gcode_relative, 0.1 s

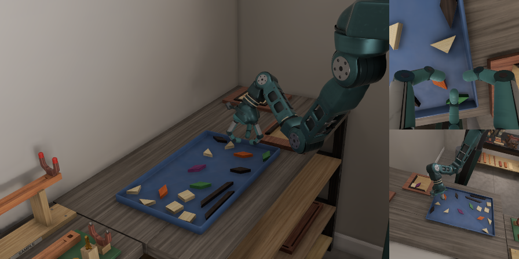R 497 -176 44, 4 -3 -100, -68 -73 -1, 38, tips 0 -27 136, 23 14 137, -24 14 137. Base. Camera -191 1090 791, 53 -73 -43, -82 -57 -5

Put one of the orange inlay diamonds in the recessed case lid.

G91 G1 X-3.3 Y11.5 Z-3.2 A0.2 B0.5 C1.8 S37.5
